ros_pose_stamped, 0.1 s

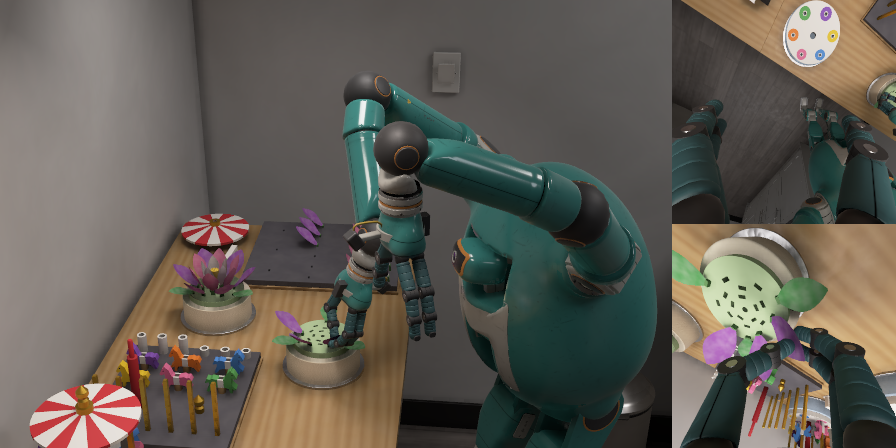R 433 -47 119, 32 -18 -93, -18 95 -25, 0, tips 0 3 139, 12 18 148, -12 18 148. L 489 375 440, 0 1 -100, 0 -100 -1, 126, tips 0 75 145, 12 -74 147, -12 -74 147. Base. Camera 983 1431 1148, -32 -84 -45, -93 36 -2
right_pose: {position: {x: 0.4333, y: -0.0469, z: 0.1185}, orientation: {x: -0.110, y: 0.977, z: -0.109, w: 0.149}}
right_gripper: {position: 0.0000}
right_thumb: {thumb_x: 0.0000, thumb_y: 0.0027, thumb_z: 0.1387}
right_index: {index_x: 0.0115, index_y: 0.0182, index_z: 0.1476}
right_middle: {middle_x: -0.0115, middle_y: 0.0181, middle_z: 0.1478}
left_pose: {position: {x: 0.4887, y: 0.3747, z: 0.4403}, orientation: {x: -1.000, y: 0.000, z: 0.002, w: 0.005}}
left_gripper: {position: 0.1261}
left_thumb: {thumb_x: 0.0000, thumb_y: 0.0751, thumb_z: 0.1454}
left_index: {index_x: 0.0115, index_y: -0.0741, index_z: 0.1465}
left_middle: {middle_x: -0.0115, middle_y: -0.0741, middle_z: 0.1465}
base: {forward: 0.0000, left: 0.0000, turn_left: 0.000}

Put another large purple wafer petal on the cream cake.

right_pose: {position: {x: 0.4336, y: -0.0471, z: 0.1183}, orientation: {x: -0.110, y: 0.977, z: -0.109, w: 0.149}}
right_gripper: {position: 0.0035}
right_thumb: {thumb_x: 0.0000, thumb_y: -0.0011, thumb_z: 0.1411}
right_index: {index_x: 0.0115, index_y: 0.0194, index_z: 0.1471}
right_middle: {middle_x: -0.0115, middle_y: 0.0197, middle_z: 0.1477}
left_pose: {position: {x: 0.4888, y: 0.3747, z: 0.4403}, orientation: {x: -1.000, y: 0.000, z: 0.002, w: 0.005}}
